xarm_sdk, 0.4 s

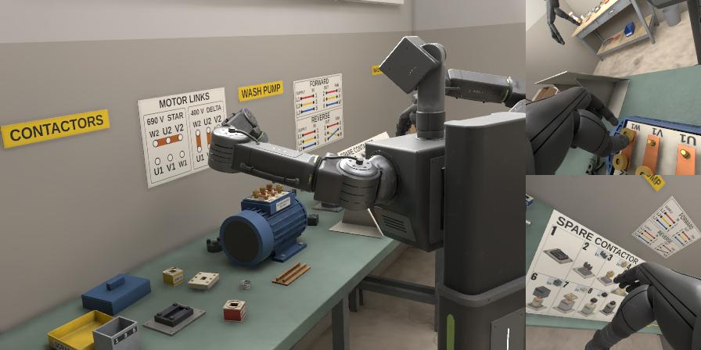R 383 -265 302, 0 0 -100, 100 0 0, 81, tips 13 -10 103, 18 89 104, 3 90 105, -11 90 102, -24 88 86. L 512 142 218, 0 0 -100, 27 96 0, 10, tips 16 -25 105, 13 -56 105, 6 -38 53, -8 -34 48, -18 -34 44. Base. Camera -795 920 599, 85 -47 -23, -50 -87 -7
right.set_servo_cartesian([382.8, -265.4, 301.7, -179.8, 0.0, 90.0])
right.set_gripper_position(850)
right.move_thumb(12.6, -10.4, 103.3)
right.move_index(17.7, 89.0, 104.3)
right.move_middle(3.3, 89.6, 105.3)
right.move_ring(-10.5, 89.9, 102.2)
right.move_little(-23.7, 87.9, 85.8)
left.set_servo_cartesian([512.4, 141.6, 218.1, 179.8, 0.1, 164.2])
left.set_gripper_position(101)
left.move_thumb(15.6, -24.7, 104.5)
left.move_index(13.1, -55.6, 104.9)
left.move_middle(5.9, -38.2, 52.9)
left.move_ring(-7.9, -34.0, 48.0)
left.move_little(-18.4, -33.7, 43.7)
base.move(0.0, 0.0, 0.0)

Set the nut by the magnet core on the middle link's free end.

right.set_servo_cartesian([382.2, -265.6, 301.8, -179.8, 0.0, 90.0])
left.set_servo_cartesian([512.2, 142.0, 238.9, 179.7, 0.1, 169.0])
left.set_gripper_position(161)
left.move_thumb(14.0, -19.1, 104.6)
left.move_index(13.1, -58.6, 104.9)
left.move_middle(4.9, -36.9, 60.7)
left.move_ring(-7.9, -34.0, 52.4)
left.move_little(-17.3, -32.4, 48.8)
base.move(-0.1, 0.1, 0.0)
